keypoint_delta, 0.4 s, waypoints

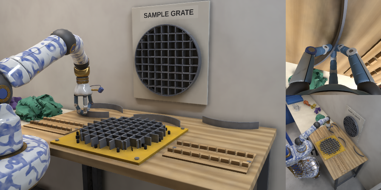R -296 334 1357, 0 100 0, -61 0 -80, 0, tips 0 -12 145, 5 3 145, -5 3 145. Base. Camera 354, 0 18 98, 100 2 0

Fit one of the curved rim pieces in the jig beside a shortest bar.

R501470500505499507495499494t500516491i480488484m519488485 B500500500
